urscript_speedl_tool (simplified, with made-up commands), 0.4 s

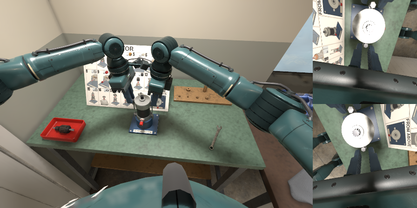R -7 393 400, -15 99 2, 19 1 98, 19. L -101 392 413, 15 99 -3, -19 0 -98, 15. Base. Head 6 46. Camera 1398, 0 72 70, 100 0 0

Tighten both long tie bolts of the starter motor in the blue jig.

right: speedl(in_tool([0.002, 0.009, 0.001, 0.16, 0.01, -0.98]), a=5)
right: rq_move(235)
left: speedl(in_tool([0.003, 0.010, 0.000, 0.15, 0.00, -0.98]), a=5)
left: rq_move(236)
set_base([0.000, 0.000, 0.000])
set_head([0.00, 0.00])
